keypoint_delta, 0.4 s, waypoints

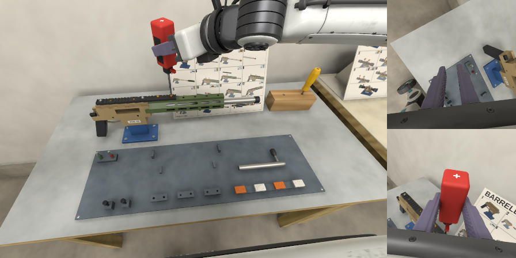R -73 192 428, -65 42 63, 70 -1 72, 42. L -427 280 163, -3 95 31, 25 -30 92, 22. Base. Head -6 51. Camera 1344, 0 77 63, 100 0 0

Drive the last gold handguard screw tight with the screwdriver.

R499513503508501506494502491 L500500501499501500499501500 B500500500
